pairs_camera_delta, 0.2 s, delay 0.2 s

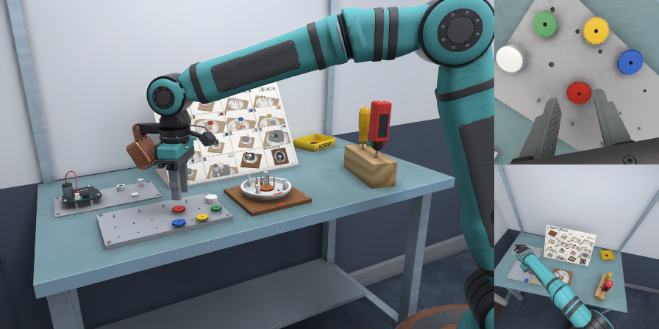R -155 61 916, 3 95 32, -19 32 -93, 35. Base. Camera 410, -3 -95 -32

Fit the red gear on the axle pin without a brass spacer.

position x=-2 y=+1 z=+2 rotation rx=-0.1 ry=-0.1 rz=+0.3 | base forward=+0 left=+0 turn_left=+0.0
